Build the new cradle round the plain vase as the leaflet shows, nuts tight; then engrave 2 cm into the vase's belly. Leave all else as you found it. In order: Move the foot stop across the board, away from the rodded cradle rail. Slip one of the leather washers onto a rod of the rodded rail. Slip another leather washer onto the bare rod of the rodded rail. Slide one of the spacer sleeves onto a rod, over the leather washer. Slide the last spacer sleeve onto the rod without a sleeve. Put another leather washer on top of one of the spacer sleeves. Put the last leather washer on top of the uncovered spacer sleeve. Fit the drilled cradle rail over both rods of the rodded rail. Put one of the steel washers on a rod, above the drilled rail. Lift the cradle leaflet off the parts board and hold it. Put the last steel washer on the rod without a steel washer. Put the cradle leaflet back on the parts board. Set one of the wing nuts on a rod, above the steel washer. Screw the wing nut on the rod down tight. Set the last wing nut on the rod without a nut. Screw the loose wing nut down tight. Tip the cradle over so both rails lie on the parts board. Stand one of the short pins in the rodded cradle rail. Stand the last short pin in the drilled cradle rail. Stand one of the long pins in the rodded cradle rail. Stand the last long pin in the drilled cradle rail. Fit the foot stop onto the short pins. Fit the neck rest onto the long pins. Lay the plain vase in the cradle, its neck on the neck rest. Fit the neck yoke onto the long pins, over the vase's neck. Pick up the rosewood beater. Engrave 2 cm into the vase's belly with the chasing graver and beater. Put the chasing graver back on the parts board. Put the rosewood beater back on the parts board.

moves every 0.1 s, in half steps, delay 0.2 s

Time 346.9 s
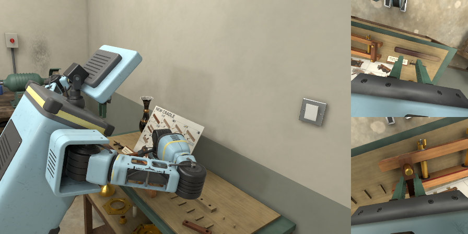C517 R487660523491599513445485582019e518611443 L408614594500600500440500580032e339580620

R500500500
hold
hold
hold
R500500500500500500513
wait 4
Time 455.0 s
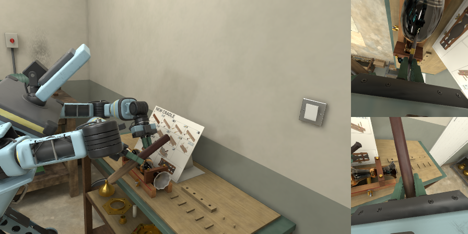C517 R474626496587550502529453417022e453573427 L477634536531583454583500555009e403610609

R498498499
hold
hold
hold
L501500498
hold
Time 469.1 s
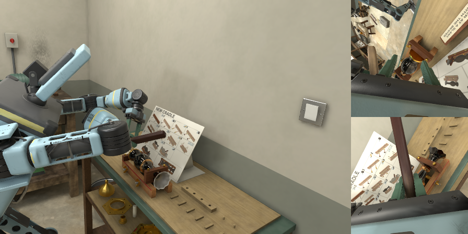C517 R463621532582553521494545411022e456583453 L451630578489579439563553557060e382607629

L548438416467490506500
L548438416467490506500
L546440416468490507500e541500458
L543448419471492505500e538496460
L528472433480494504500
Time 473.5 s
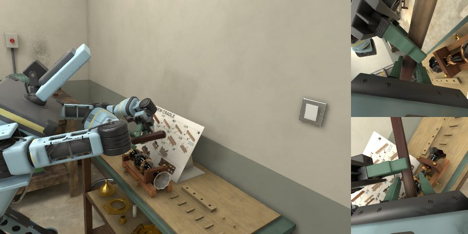C517 R463621532582553521494545411045e456583453 L467615526493546411548579537032e404613607

R437460467505512504500e463408511 L470522541512506495500e477492533
R460474462508522507500e468428502 L457534564521508494500e463494545
R486492458513530511500e480454491 L448546578525508495500e454496552
R499500456515532511500e488470484 L444548583527510494500
R501500456515532511500e495486482 L442548584528510492500
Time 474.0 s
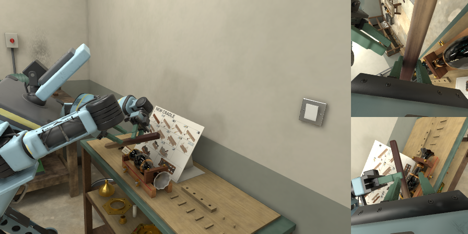C517 R450613524583554515482550415045e448562456 L459621536492556417553573544032e399611614

R501500456515532511500e502498482 L441546586528510492500
R501500458516532509500e498490480 L441546586527510494500
R501500458516532509500e492480479 L444546585529510495500
R499502458515532511500e497490476 L443548587529510495500
R499500458515532511500e502500473 L443546587528510492500
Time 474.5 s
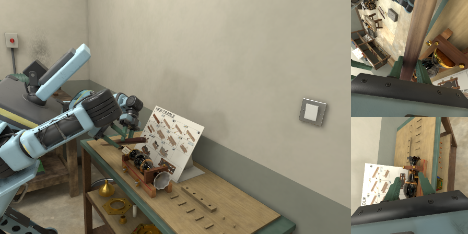C517 R450613513579561499454559433045e447558451 L444634559490575435562556555032e383610628

R501502458513532511500 L443546587528510492500
R501502458514532509500 L443546587529510495500
R499502458516532509500 L445546587529510495500
R499500458516532509500 L447546586530510493500
R498500460515532511500e511520466 L451544583532510491500
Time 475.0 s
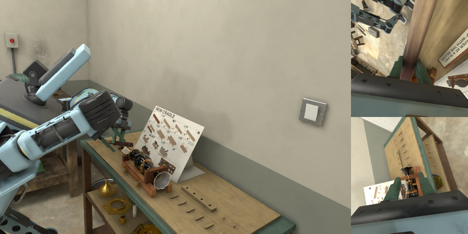C517 R450613500570570485430561463045e447558441 L427648585491591460571534561032e362609638

R498502460515532511500 L456542578534512492500
R498502460516532509500 L464540573534512492500
R498502460514530509500 L469542566534510492500
R498502461513530511500 L474546557532510491500
R498502461515532511500 L484546537521506494500
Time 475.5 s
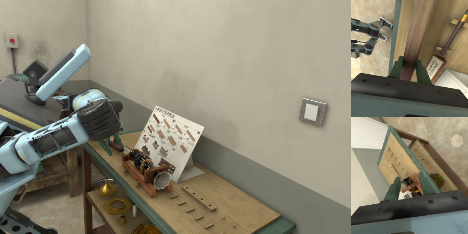C517 R450613489557579477418557494045e449562431 L416660606497599490579508560032e347608641

R498500461516532509500 L493542517509502499500e489504501
R498502460516532509500 L498526506e500500500
R498502461515532511500
R498500461515532511500
R497500463516532509500
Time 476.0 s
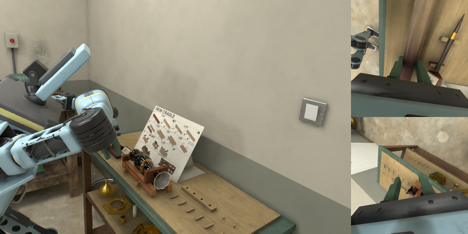C517 R449614479543587475416549524045e449564421 L414669611499600500581501558032e343609642

R497502463516532509500
R499500462514530509500
R499500462513530511500
R497500463515532511500
R497500463516532509500e475512448
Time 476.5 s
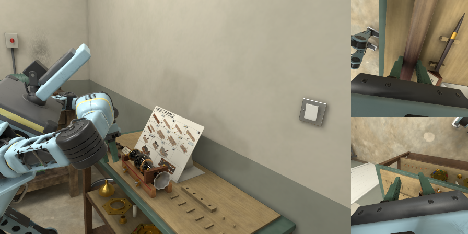C517 R448614468526594478425534557045e445570404 L414669611499600500581501558032e344609642

R497500463516532509500
R496500465516532509500
R498500466516530509500
R498500466515530511500
R499500464515532511500
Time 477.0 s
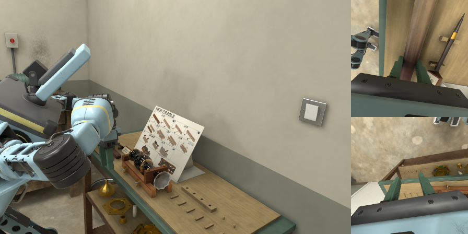C517 R448614459513598486441519579045e439573392 L414669611499600500581501558032e344609642

R499500464514532509500
R500498468514530509500
R500498475512524508500
R500500481509516505500
R499500491503508503500
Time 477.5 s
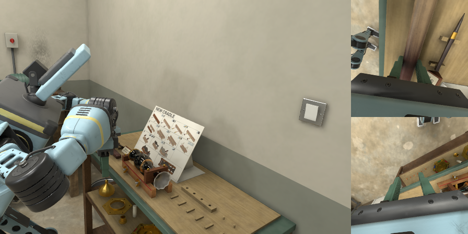C517 R448614450501600499467502594045e430581378 L414669611499600500581501558032e344609642

hold
L500500500
hold
hold
L500506500501502498500
L500512500
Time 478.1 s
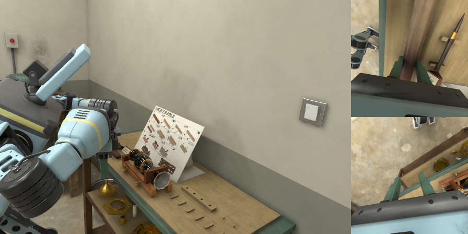C517 R447614449500600500470500596045e428582377 L414669611499600500581501558032e344609642

L500514500
L500512500502500501500
hold
hold
hold
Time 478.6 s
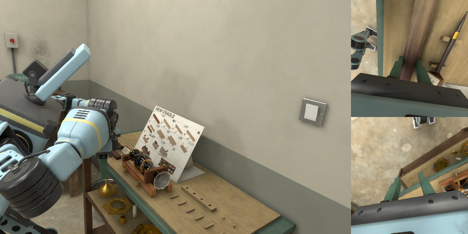C517 R447614449500600500470500595045e428582377 L414671611500600500582499558032e343609642

R502500501 L502502501500500500500
hold
hold
hold
L500500500
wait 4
L500500500500500500523
hold
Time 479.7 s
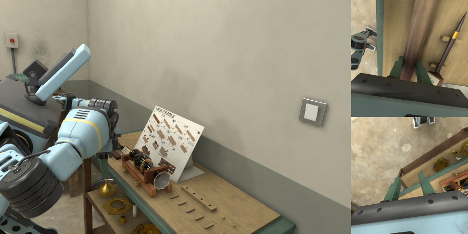C517 R448614449500600500470500596045e428582377 L415671611500600501582499558032e344609642

hold
hold
hold
hold
L498480499
L497458497500498500500
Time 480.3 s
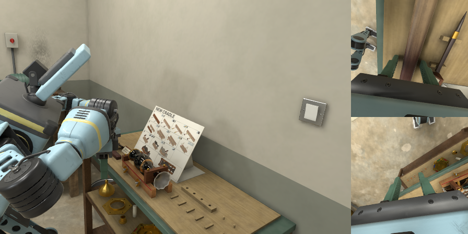C517 R448614449500600500470500595045e428582377 L415671611500600501582499558055e344609642

L496440492500486500500
L492434487499476502500
L489438482499468502500
L490448480500466500500
L490454480500464500500
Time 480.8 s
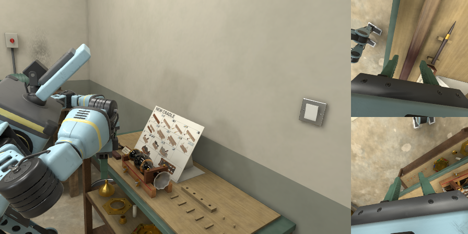C517 R448614449500600500470500595045e428582377 L413657609500600501574500567055e343606642

L489454482497464501500
L490454480497464501500
L490454480500464500500
L488454479500466500500
L488454479499466502500
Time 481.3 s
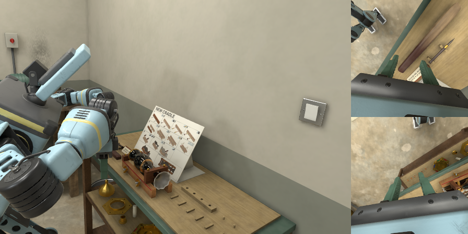C517 R448614449500600500470500595045e428582377 L410644604500600500547500588055e344603642

L490454480499464502500e508478501
L489454482500464500500e509476499
L489454482500464500500e511486499
L490454480497464501500e513490500
L490454480497464501500e513482498
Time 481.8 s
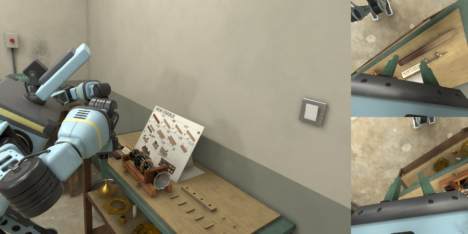C517 R448614449500600500470500595045e428582377 L407632599500600501515499599055e346599642

L490454480499464502500
L487454481500466500500
L489458482500468500500
L492466485499474502500
L495476490499482502500e505482497
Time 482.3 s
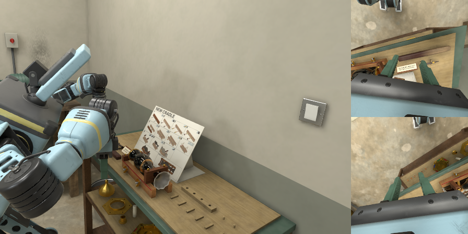C517 R448614449500600500470500595045e428582377 L404619594500600500482500598055e350594641

L497488495500490500500
hold
hold
hold
hold
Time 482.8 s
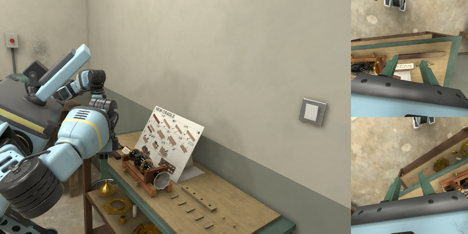C517 R448614449500600500470500596045e428582377 L403615592500600500470500595055e351591641

hold
hold
hold
hold
hold
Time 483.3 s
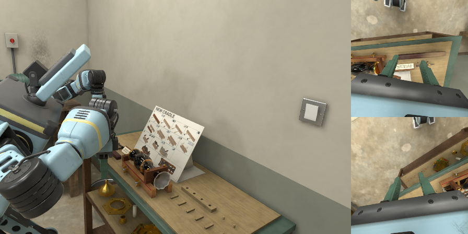C517 R448614449500600500470500595045e428582377 L403615592500600500470500595055e351591641

hold
hold
hold
hold
hold
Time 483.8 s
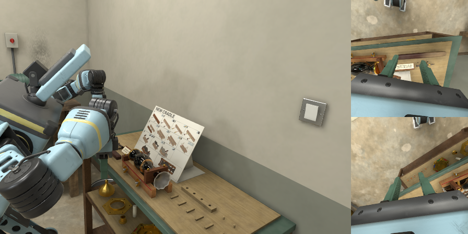C517 R448614449500600500470500595045e428582377 L403615592500600500470500595055e351591641

done
